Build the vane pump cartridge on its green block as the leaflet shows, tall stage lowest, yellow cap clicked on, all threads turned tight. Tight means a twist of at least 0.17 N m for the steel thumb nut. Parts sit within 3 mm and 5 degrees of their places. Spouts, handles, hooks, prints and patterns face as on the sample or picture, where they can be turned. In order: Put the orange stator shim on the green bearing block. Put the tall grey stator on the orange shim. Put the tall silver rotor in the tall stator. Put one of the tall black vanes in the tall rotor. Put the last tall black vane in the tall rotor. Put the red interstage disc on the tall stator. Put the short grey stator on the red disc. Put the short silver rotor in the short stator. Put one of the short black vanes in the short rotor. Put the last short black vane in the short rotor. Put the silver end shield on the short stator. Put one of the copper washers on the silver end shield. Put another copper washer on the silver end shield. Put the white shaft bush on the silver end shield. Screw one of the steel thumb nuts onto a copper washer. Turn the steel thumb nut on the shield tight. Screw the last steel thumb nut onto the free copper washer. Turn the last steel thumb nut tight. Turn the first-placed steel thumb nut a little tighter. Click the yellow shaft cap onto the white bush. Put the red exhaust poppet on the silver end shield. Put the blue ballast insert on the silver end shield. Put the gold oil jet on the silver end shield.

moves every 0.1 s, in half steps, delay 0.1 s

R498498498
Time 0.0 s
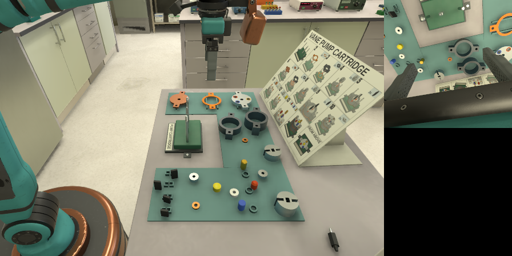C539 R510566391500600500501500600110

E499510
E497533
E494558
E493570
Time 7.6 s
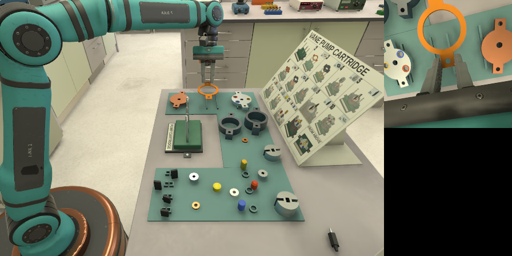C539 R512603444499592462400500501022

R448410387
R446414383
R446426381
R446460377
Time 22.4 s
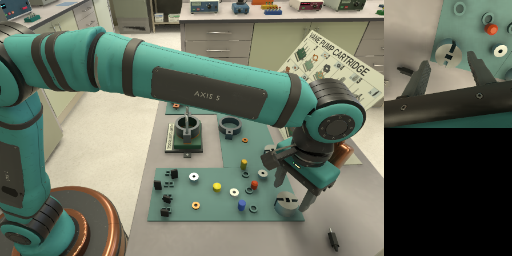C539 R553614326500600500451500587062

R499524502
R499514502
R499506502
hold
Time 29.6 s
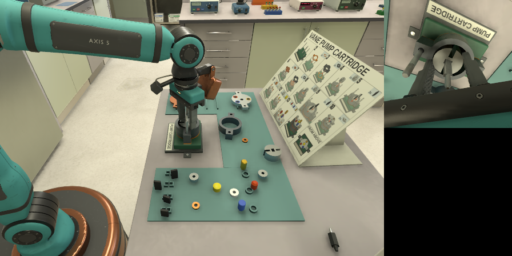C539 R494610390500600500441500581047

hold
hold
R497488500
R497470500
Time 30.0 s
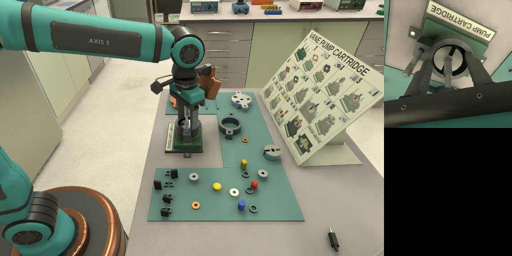C539 R494610390500600500441500581056

R497442500
R498414499
R495404489500504500500
R488406469500512500500
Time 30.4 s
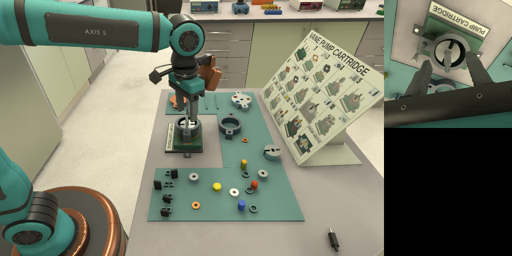C539 R494601390500600500441500581056

R478430442500524500463
R466464416500534500500
R460498399500542500500
R457522390500546500500
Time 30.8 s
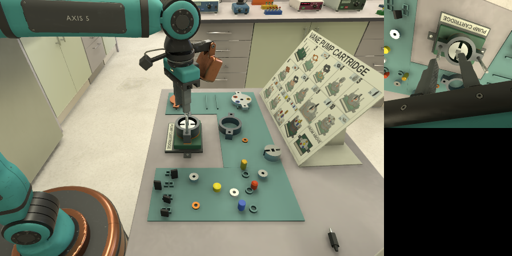C539 R491591381500600500453500588023

R456534389500548500500
R456542391500548500500
R458548391500548500500
R458550392498548499500
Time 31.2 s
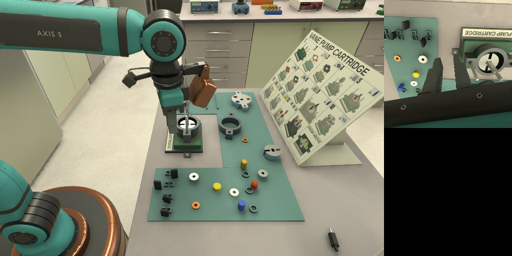C539 R484596363500600501478499598019

R459552393498548500500
R458554396498546500500
R466558414498538500500
R477558442498526500500
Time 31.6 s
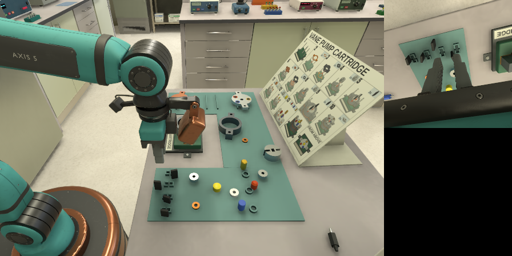C539 R478605346500600501505499600019

R486548469
R493530487
hold
hold
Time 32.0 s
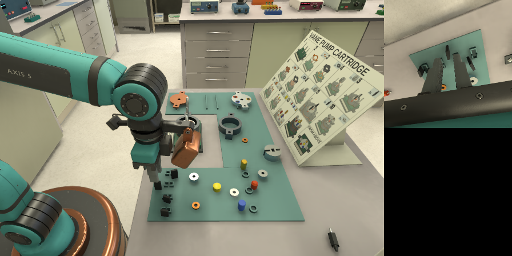C539 R476612340500600500513500599019

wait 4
R498498502
hold
hold
hold
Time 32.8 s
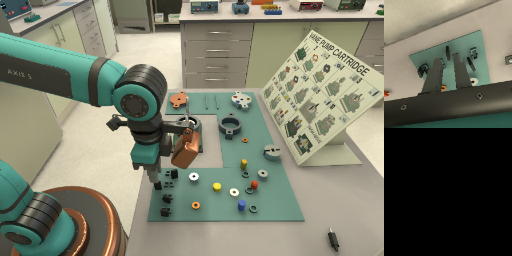C539 R475613340500600500513500599019

R500510500500502500500
R500520500
R500528500
R498528500500502500500
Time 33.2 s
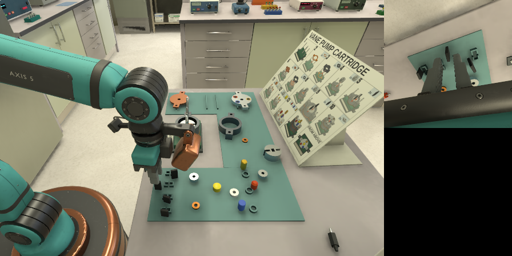C539 R476615340500600500514500599019

R498520500
hold
hold
hold
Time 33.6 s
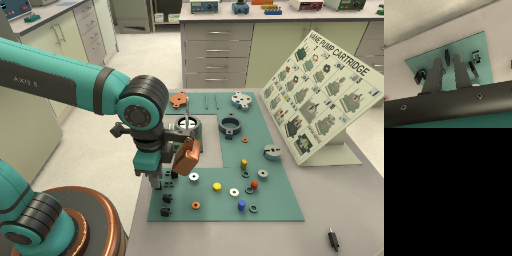C539 R476618340500600500515500599019

R498498500500500500481
hold
hold
hold
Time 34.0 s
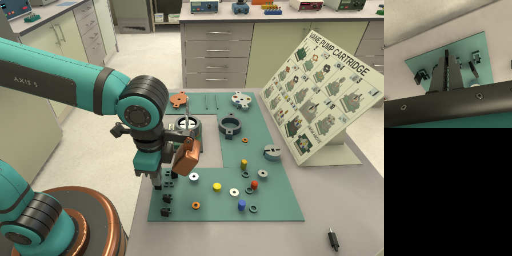C539 R476618340500600500515500599004

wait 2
R498480500
R498460502
R504436512
R512420527500498500500
R524416553500496500500
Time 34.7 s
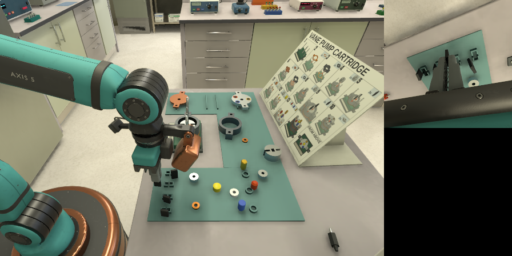C539 R476613341500600500515500599004

R536416578500492500500
R542418595500492500500
R545420603502492500500
R546422605502492500500
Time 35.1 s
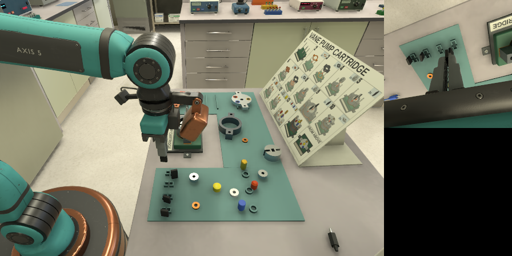C539 R481600351500600499511501599004

R547424608502490500500
R550430610502490500500
R551442614502492500500
R551456617502492500500
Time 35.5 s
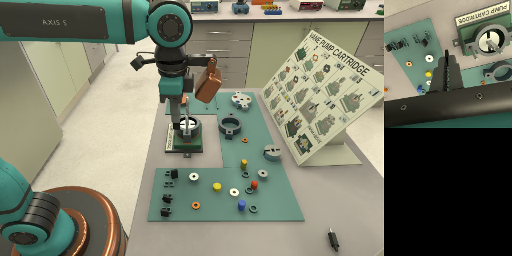C539 R489588369500600499506501600004

R550474614502492500500
R540500588
R524520557500496500500
R511522528
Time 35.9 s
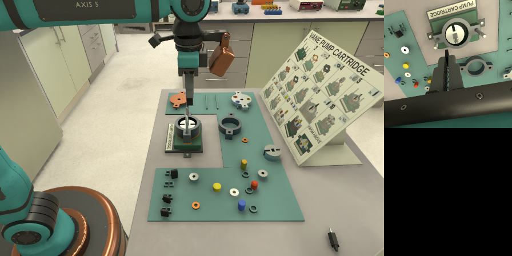C539 R497583387500600500502500600004

R502514510
hold
hold
hold
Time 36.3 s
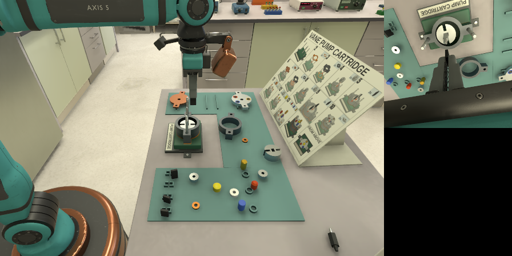C539 R499586390500600500501500600004

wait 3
R498496498
hold
hold
R498518498502500500500
R498542498
R498572498504498500500
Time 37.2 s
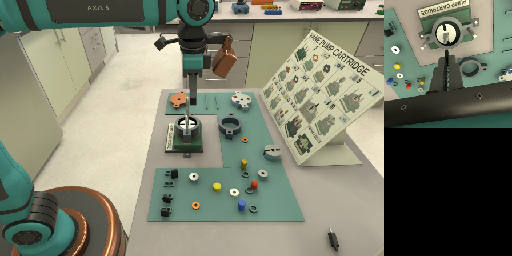C539 R499586390500600500501500600004

R498588500506498500500
R496580500
R496560498
R496540498502500498500
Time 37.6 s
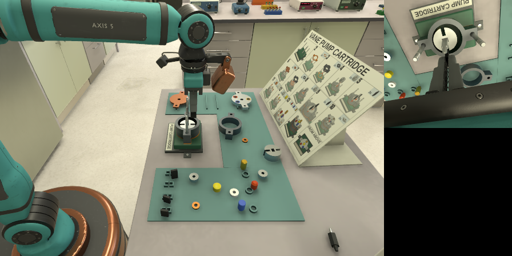C539 R499599390500600502500498600004

R498530498
R498534500
R498538500
R498530500
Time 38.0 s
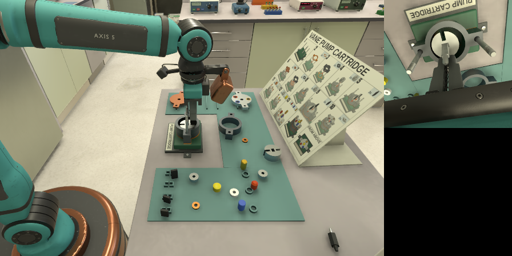C539 R499606390500600503500497600004

R498516498
hold
hold
hold
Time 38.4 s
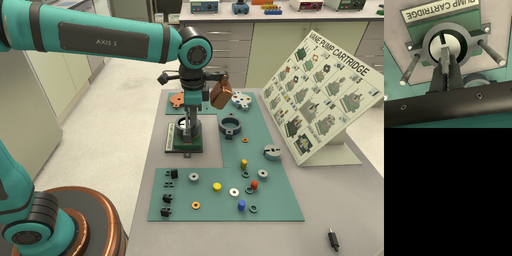C539 R499610390500600503500497600004

R498498500500500500510
hold
hold
hold
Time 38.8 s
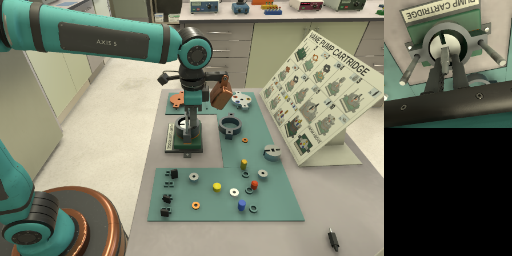C539 R499610390500600503500497600014

R498488498
R498470498
R498446498
R498420500
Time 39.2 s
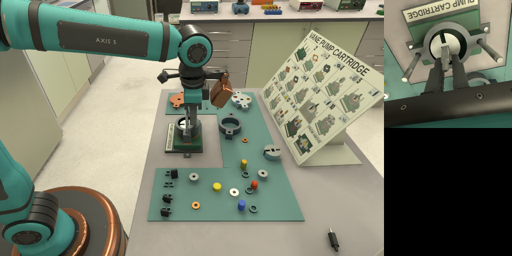C539 R499608390500600503500497600014

R494406490500498500500
R490404472500496500500
R480424442498492500506
R469456410498488500500
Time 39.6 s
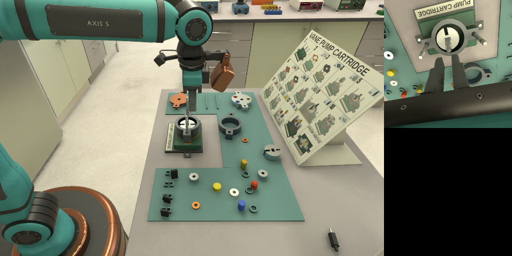C539 R498593388500600503499497600014

R462490387498482500500
R458516376498480500500
R459538379496480500500
R460558386496480500500
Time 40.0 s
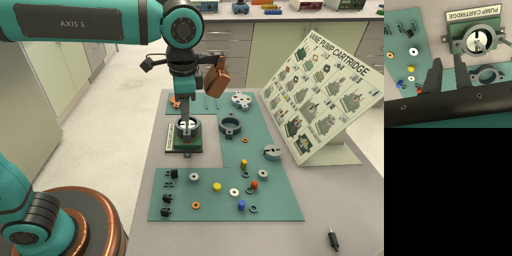C539 R493592370500600502489498599020

R464574395496480500500
R467584406496482499500
R474582426498486500500
R483572454498490500500
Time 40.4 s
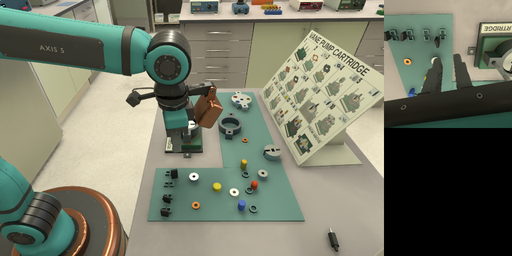C539 R487604354500600501479499598020

R489554475
hold
R497512497
hold
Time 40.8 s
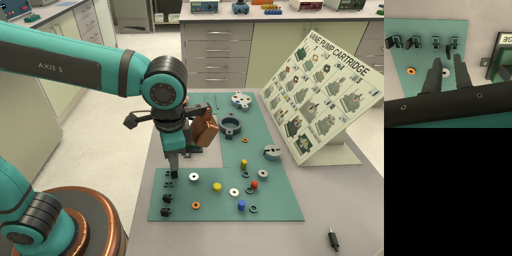C539 R486612349500600501476499597020

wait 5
R500498502
hold
hold
hold
R498508500
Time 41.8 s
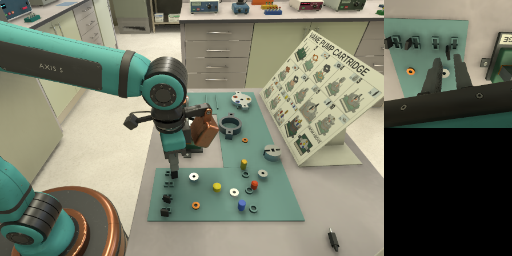C539 R486613349500600500476500597020

R498518500
R498526500
R498528501500502500500
R498520501
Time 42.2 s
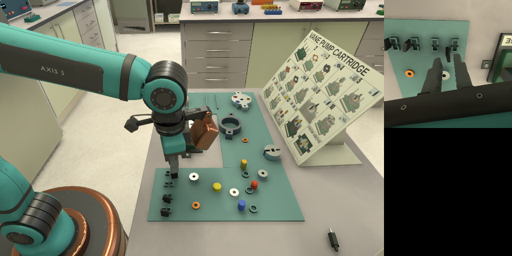C539 R486615349500600500476500597020

hold
R498504500
hold
R498498500500500500480
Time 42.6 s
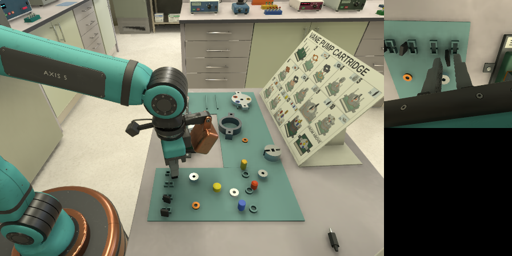C539 R486618349500600500477500597020

R498498500
hold
hold
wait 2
R498480500
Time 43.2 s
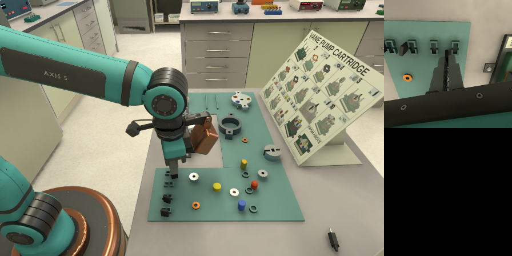C539 R486618349500600500477500597004

R500458502
R499434512500502500500
R502418527500504500500
R502410552500510500500
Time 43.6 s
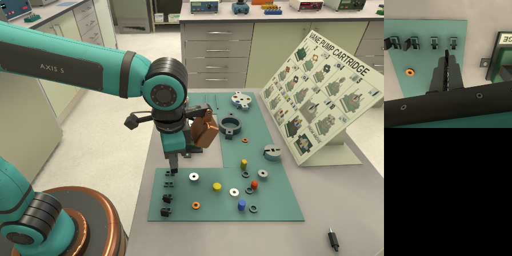C539 R486612350500600500477500597004

R505406575500514500500
R507404592500518500500
R507406601500518500500
R506410607500518500500
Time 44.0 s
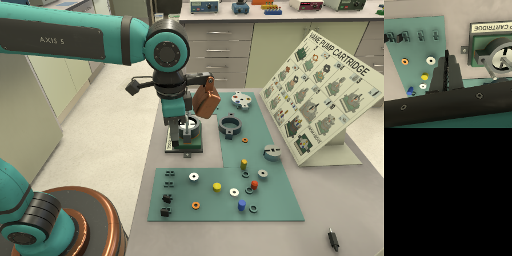C539 R487597362500600500485500599004

R507418610502520500500
R509434616502520500500
R508454617502518500500
R507488593502514500500
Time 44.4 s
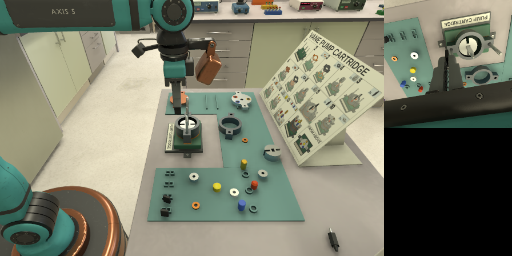C539 R489584380500600500496500600004

R502514560
R500522528
R498514510500502500500
hold
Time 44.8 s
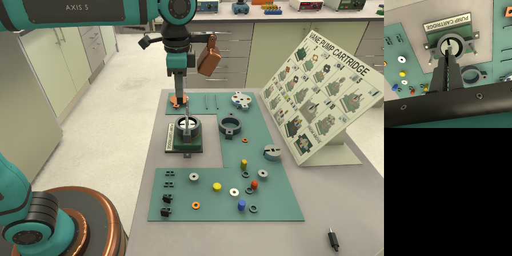C539 R489585390500600500500500600004

hold
hold
R498520498
R498542498502500500500
R498572498504500500500
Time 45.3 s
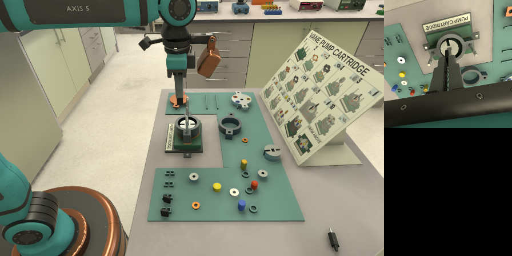C539 R489586391500600500501500600004

R498586500
R498580500
R498560498502498498500
R498540498
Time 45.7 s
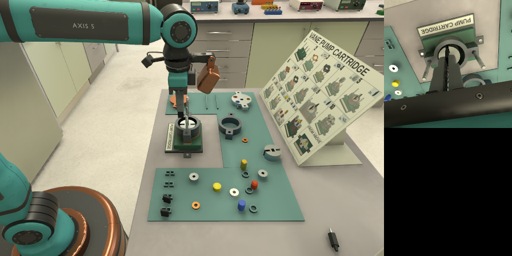C539 R489599391500600501501499600004

R498530498
R498534500500500500500
R498540500
R498532500
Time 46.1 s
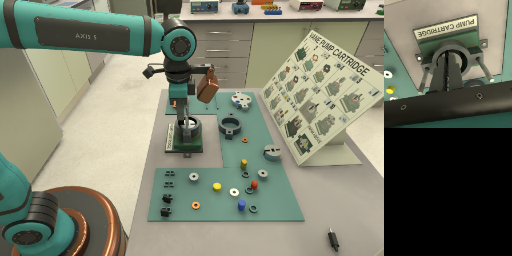C539 R489606390500600502500498600004

hold
hold
hold
hold
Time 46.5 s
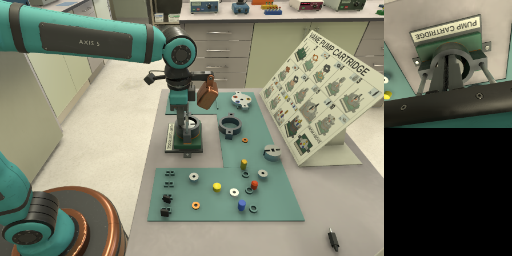C539 R489610391500600502500498600004

R498498498500500500510
hold
hold
hold
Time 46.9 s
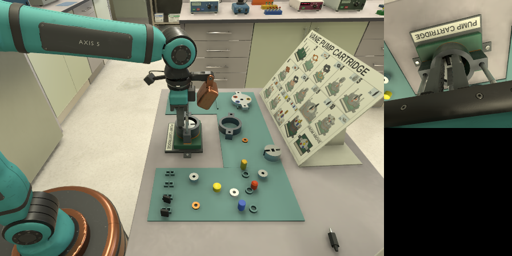C539 R489610390500600502500498600014

R498488500
R498470500
R498442500
R498416498
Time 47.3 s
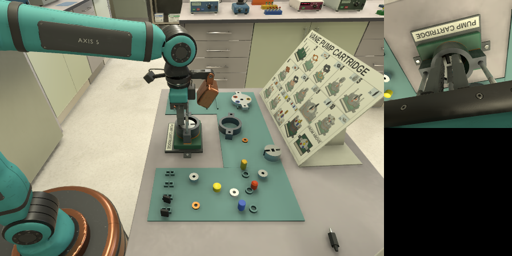C539 R489608391500600502500498600014

R498404510500496500500
R496406532500492500500
R494426566500484500540
R491454600500476500540
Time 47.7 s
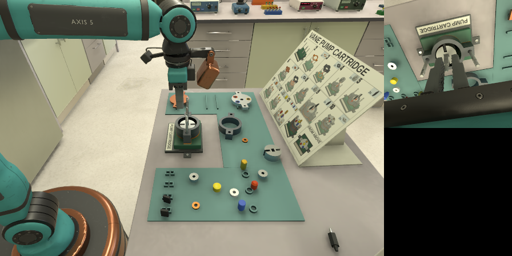C539 R489593393500600502498498600014

R490482622500470500540
R486504633500466500540
R486520633500464500539
R486538632500464500500
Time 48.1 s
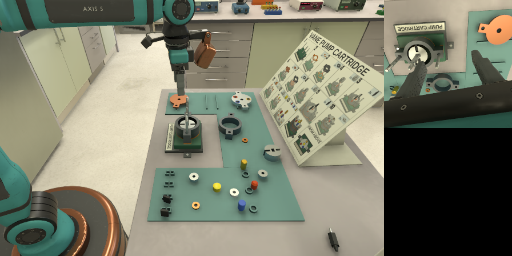C539 R488590413500600501481499598087

R487554626500464500500
R488568619500464500500
R489580610500466500500
R489586601500468500500
